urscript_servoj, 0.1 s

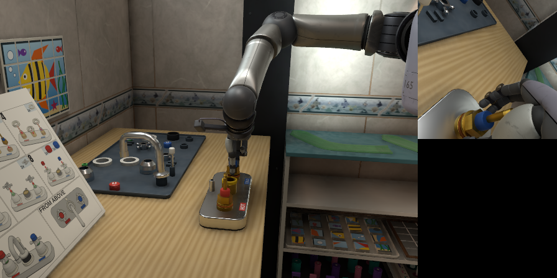R joints 95 31 59 96 84 97 -12, 454 -164 59, 0 1 -100, -23 -97 -1, 40, tips 14 13 104, 20 66 105, 5 66 105, -8 34 52. Torso joints 824. Base. Camera 622 707 396, -12 -95 -29, -99 12 1
servoj([1.6661, 0.5450, 1.0243, 1.6786, 1.4636, 1.6951, -0.2049])
rq_move(128)
set_thumb([0.014, 0.013, 0.104])
set_index([0.020, 0.066, 0.105])
set_middle([0.005, 0.066, 0.105])
set_ring([-0.008, 0.034, 0.052])
set_torso([0.824])
set_base([0.000, 0.000, 0.0000])

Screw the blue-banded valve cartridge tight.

servoj([1.7798, 0.6384, 0.8822, 1.9794, 1.1001, 1.5068, -0.5801])
rq_move(123)
set_thumb([0.014, 0.012, 0.104])
set_index([0.020, 0.067, 0.105])
set_ring([-0.008, 0.034, 0.055])
